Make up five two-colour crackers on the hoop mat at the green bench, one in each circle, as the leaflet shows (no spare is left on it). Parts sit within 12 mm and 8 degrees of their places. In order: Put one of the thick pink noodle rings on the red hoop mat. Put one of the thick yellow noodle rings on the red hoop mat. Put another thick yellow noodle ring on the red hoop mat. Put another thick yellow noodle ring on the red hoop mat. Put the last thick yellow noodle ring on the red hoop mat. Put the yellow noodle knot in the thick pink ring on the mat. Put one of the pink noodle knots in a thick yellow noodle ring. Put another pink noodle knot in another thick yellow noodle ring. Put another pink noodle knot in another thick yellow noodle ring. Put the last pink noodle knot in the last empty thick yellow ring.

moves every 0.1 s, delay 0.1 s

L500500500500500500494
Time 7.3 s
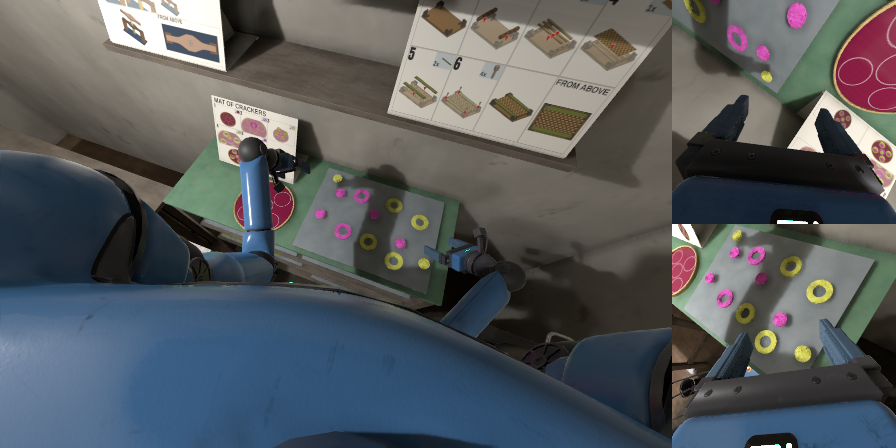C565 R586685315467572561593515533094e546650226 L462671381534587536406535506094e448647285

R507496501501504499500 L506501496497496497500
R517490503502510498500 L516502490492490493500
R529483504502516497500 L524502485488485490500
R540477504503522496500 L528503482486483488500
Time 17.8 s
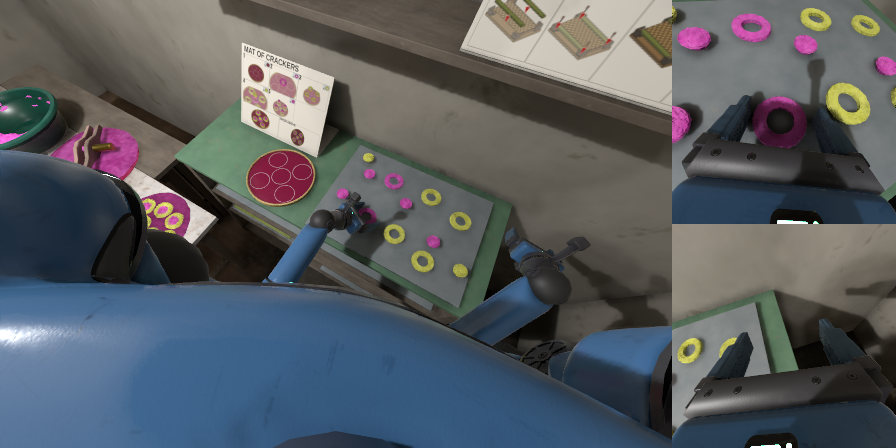C565 R637654306552559562577500436094e546650227 L530687345570559540549500413088e446650254

hold
hold
L500500500500500500494
hold
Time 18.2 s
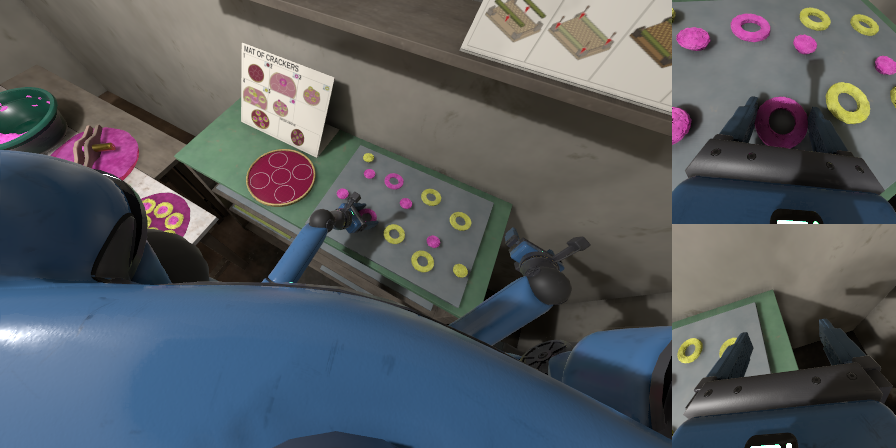C565 R637654306552559562577500436094e546650227 L530687345571559539548500412068e446650254

L500500500500500500490
hold
L500500500500500500505
hold
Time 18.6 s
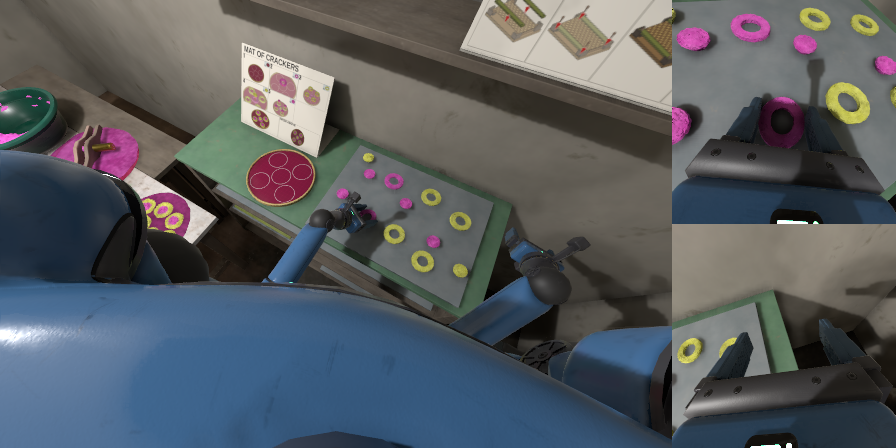C565 R637654306552559562577500436094e546650227 L530687345571559539548500412060e446650254

hold
hold
hold
L500491500
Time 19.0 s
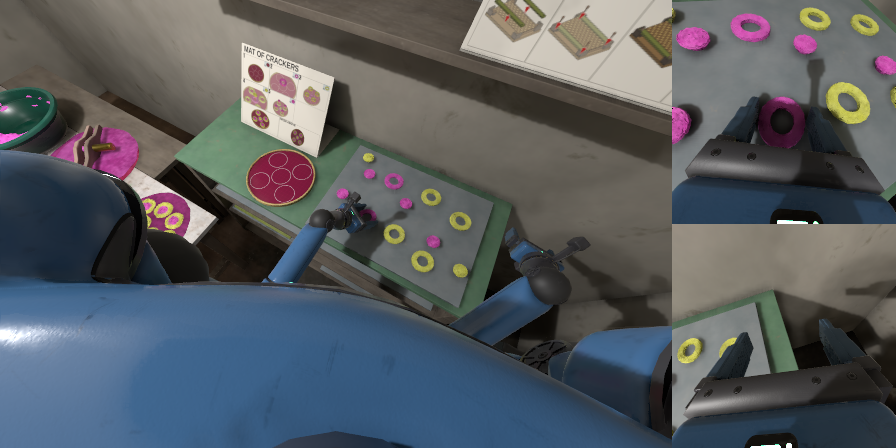C565 R637654306552559562577500436094e546650227 L530687345571559539548500413067e446650254

L499483501
L495480503500500500497
L493482504500500500509
L495489503
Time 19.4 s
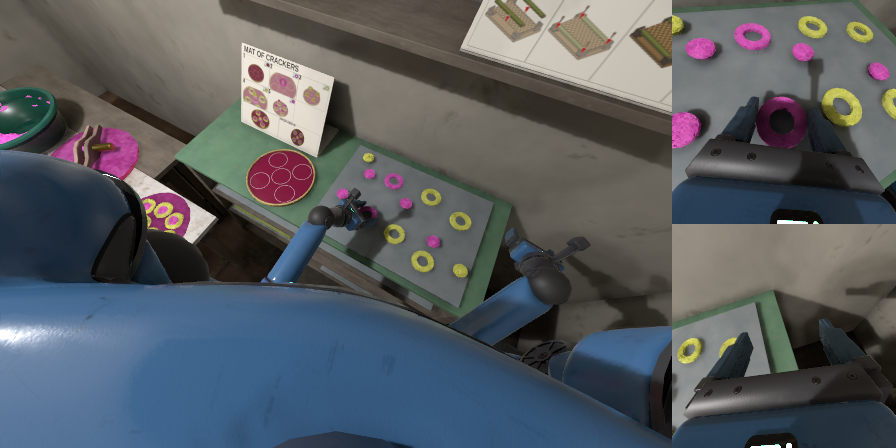C565 R637654306552559562577500436094e546650227 L528680346571559539548500412068e446651254

hold
hold
hold
hold
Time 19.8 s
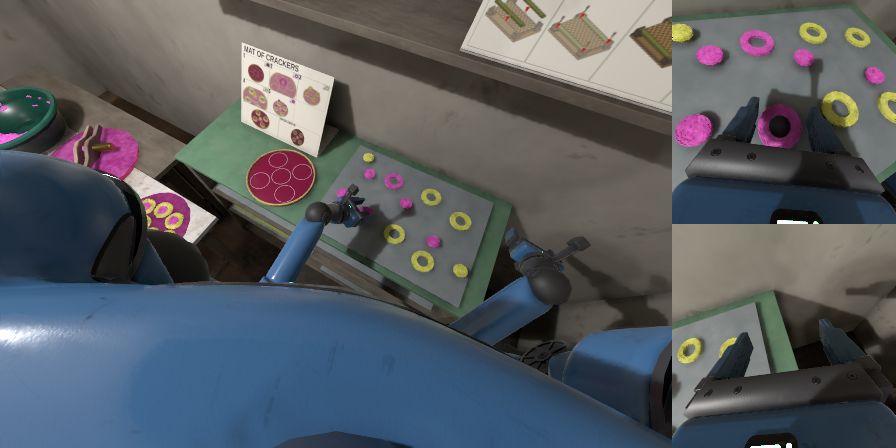C565 R637654306552559562577500436094e546650227 L528678346571559539548500412067e446650254

hold
L496503497500500500518
L493507495500499500500
L495505497
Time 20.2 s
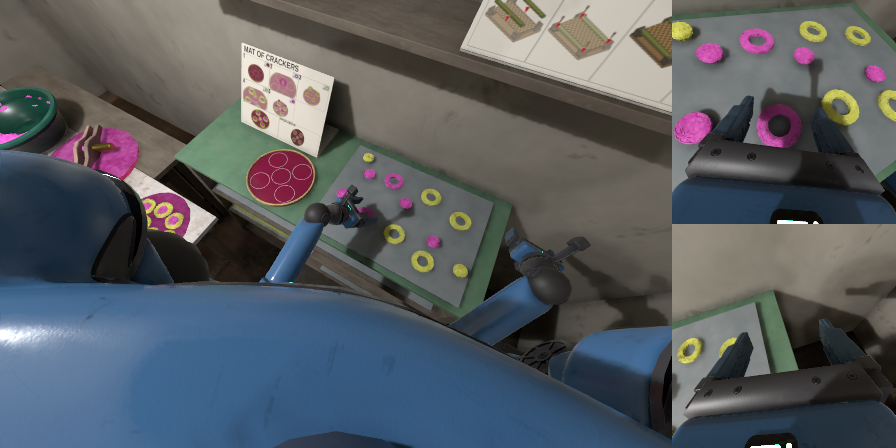C565 R637655306552559562577500436094e546650227 L526680345571559539549500413085e445650253

hold
L500500500
hold
L501501500
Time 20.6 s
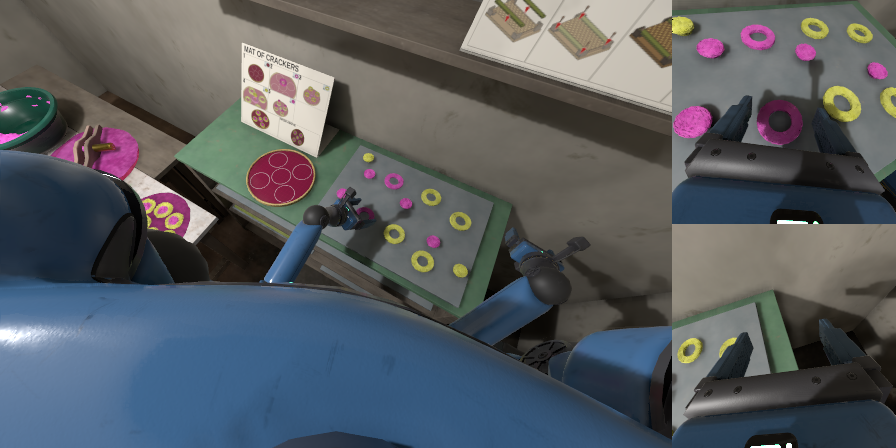C565 R637654306552559562577500436094e546650227 L526680345570559540549500413085e445650252

L503506502
L505512503
L504514502
L502513501
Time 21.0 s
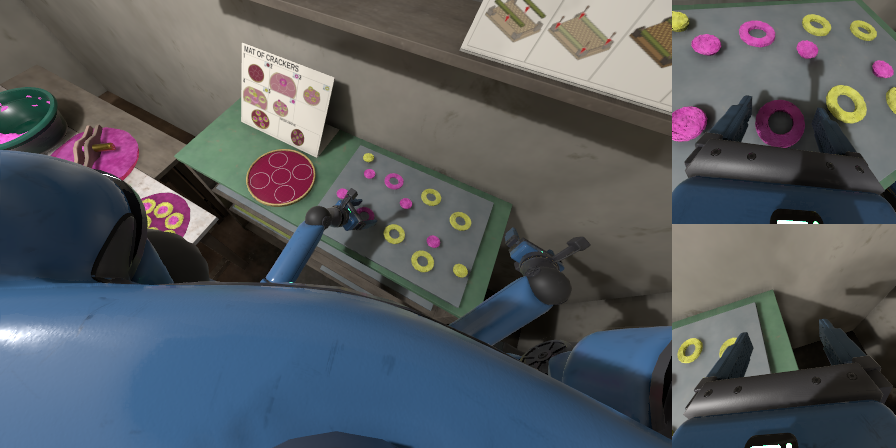C565 R637654306552559562577500436094e546650227 L528685346570559540549500413085e446650254

L500508500
hold
hold
L500500500500500500485
hold
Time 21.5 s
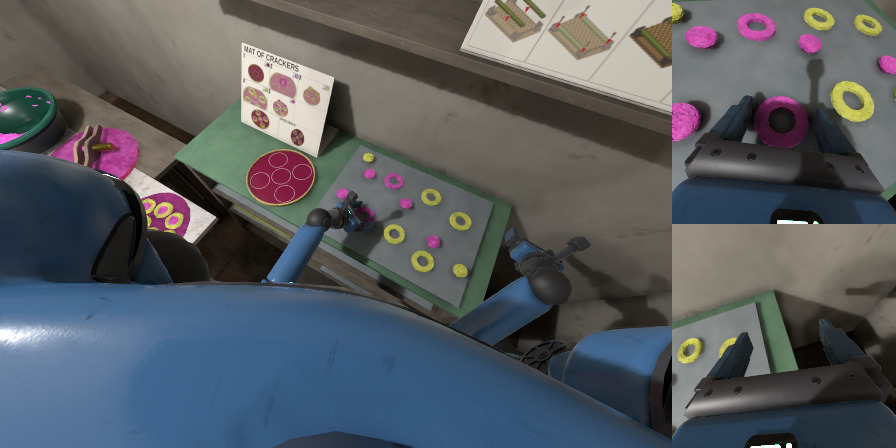C565 R637654306552559562577500436094e546650228 L528687346571559540549500413085e446650254

hold
hold
hold
hold
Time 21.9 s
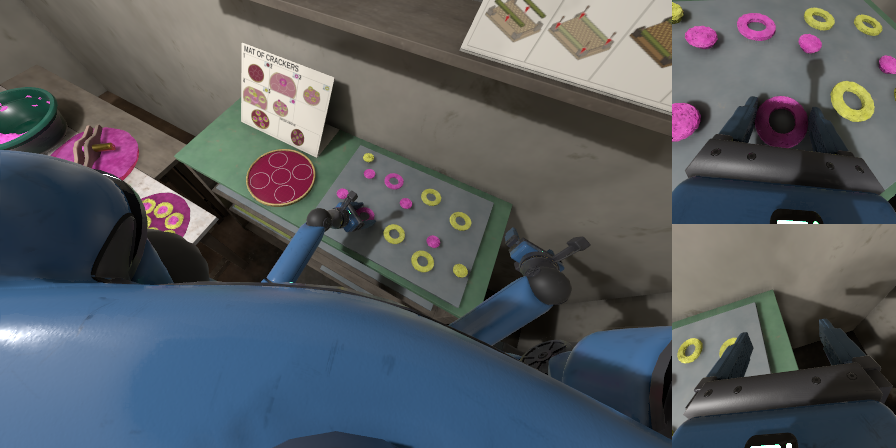C565 R637654306552559562577500436094e546650227 L528687346571559540549500413070e446650254

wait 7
L500492500
L499483501
L495480503
L493482504
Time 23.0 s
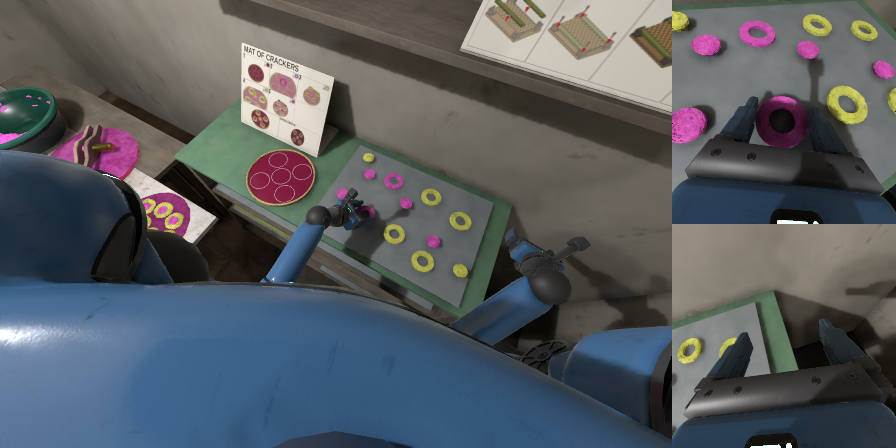C565 R637654306552559562577500436094e546650227 L527681347570559540549500413070e446650254

L495489503
hold
L500499500
hold
hold
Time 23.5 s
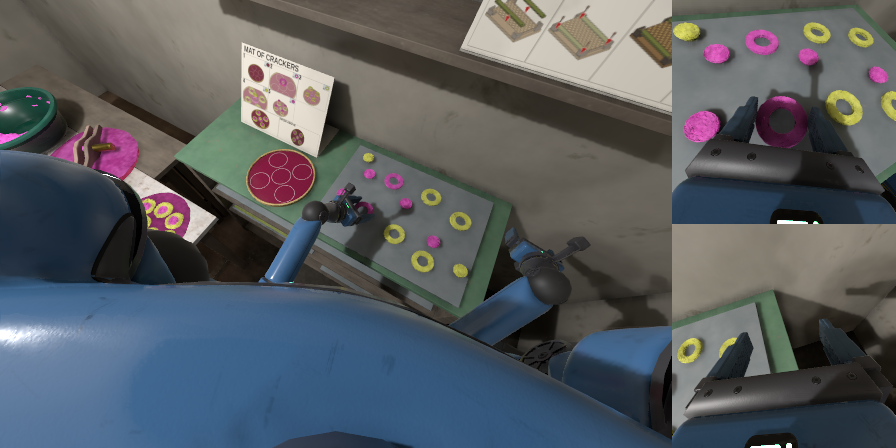C565 R637654306552559562577500436094e546650227 L525678347571559540549500413070e446650254

L498500500
L490499505500496500500
L480499510500492500500
L467498516500488500500
L455498522500483500500
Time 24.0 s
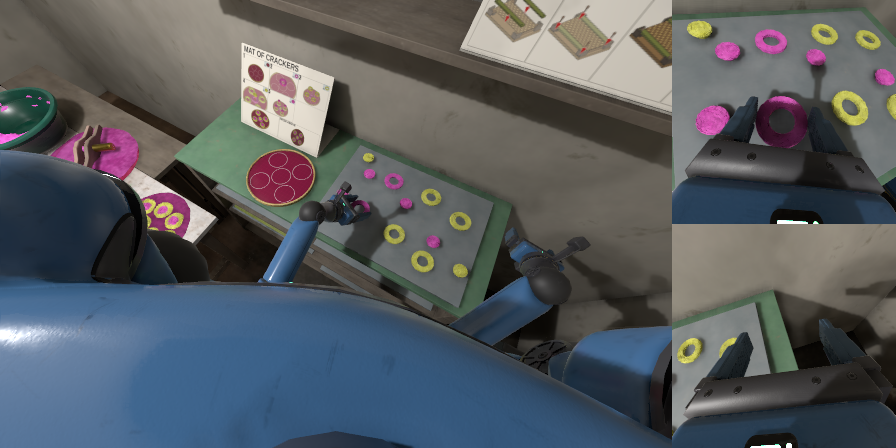C565 R637655306552559562577500436094e546650227 L519678350567559545556500417070e445650251

L446497526500480500500
L441497527500478500500
L440497528500477500500
L439498528500477501500
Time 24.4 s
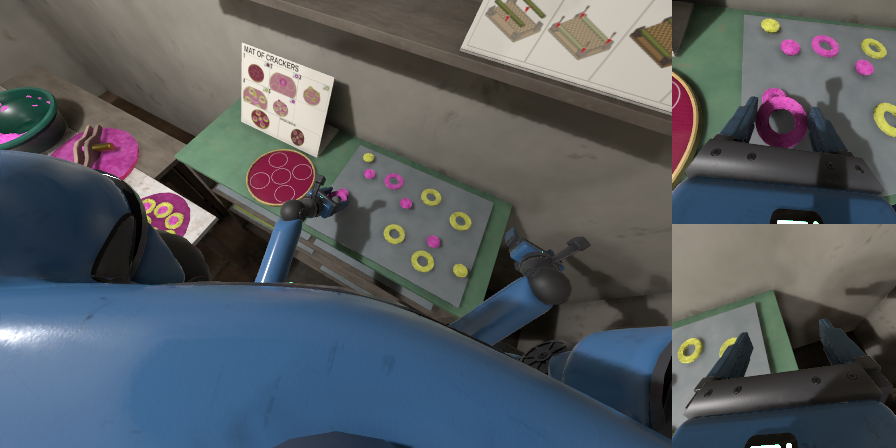C565 R638654306552559562577500436094e546650227 L495677362551559563578499438070e447650247

L438499528500477501500
L439500528500477501500
L442503526501478501500
L448506522501481501500
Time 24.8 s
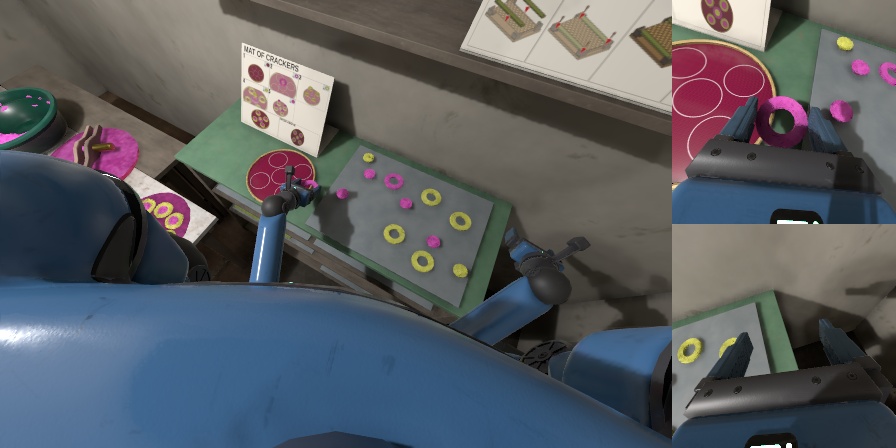C565 R637654306552559562577500436094e546650227 L468677374526559576595499468070e449650251

L459507517500485501500
L471506512500489500500
L485503506500493500500
hold
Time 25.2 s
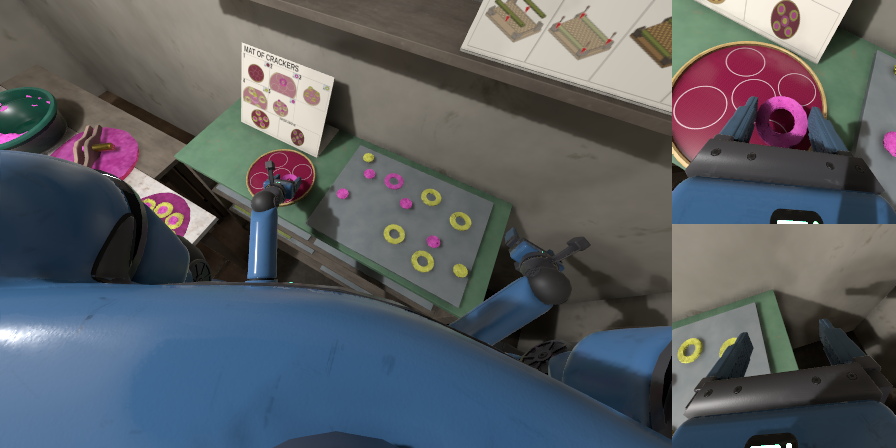C565 R638654306552559562577500436094e546650227 L453680381511559580599499487070e450651254

hold
L500500500
L499500502
L494501509
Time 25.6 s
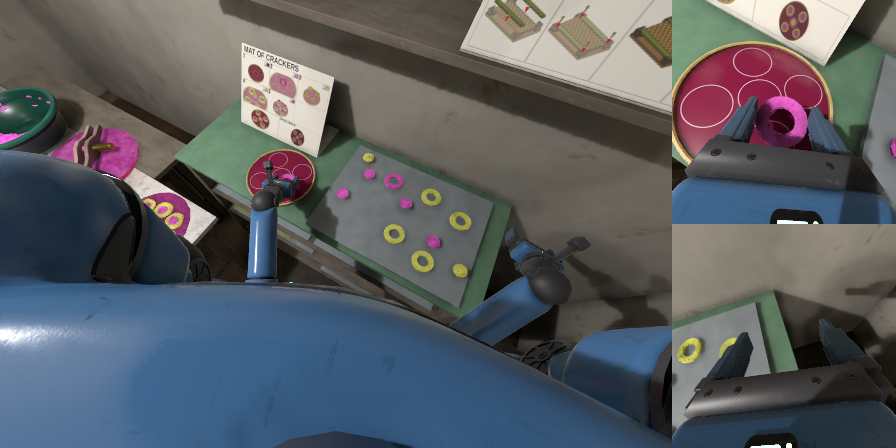C565 R637654306552559562577500436094e546650228 L452680381509559580599500488070e450651255

L488502517
L484504524
L482505527
L485507522
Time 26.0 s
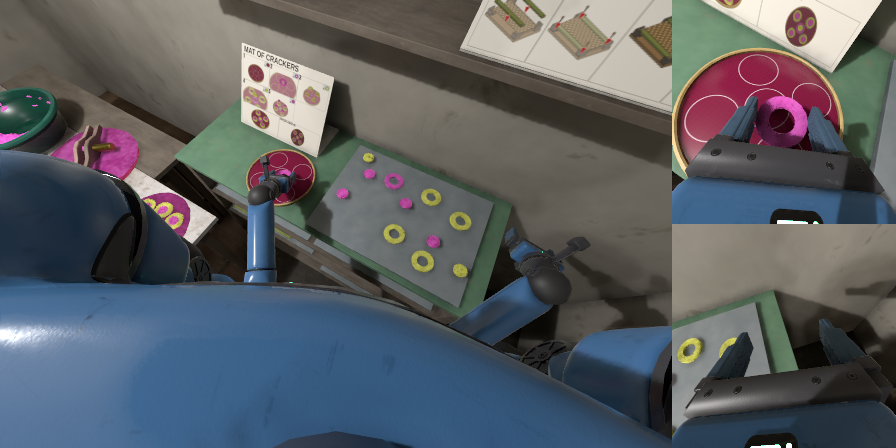C565 R637654306552559562577500436094e546650227 L447681390510559580599500488070e449651265

L491510514
L496511506
L499511501
L500508499
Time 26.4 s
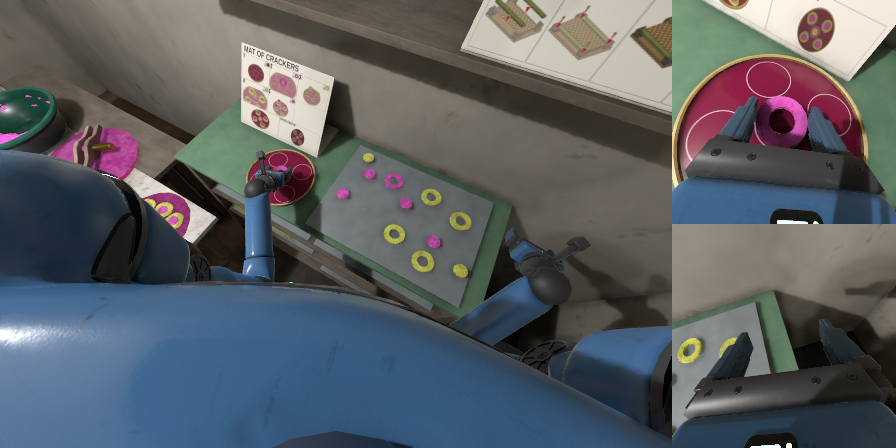C565 R638654306552559562577500436094e546650227 L443686395510559580599500488070e448650269

L500505499500500500510
L500502500
hold
hold
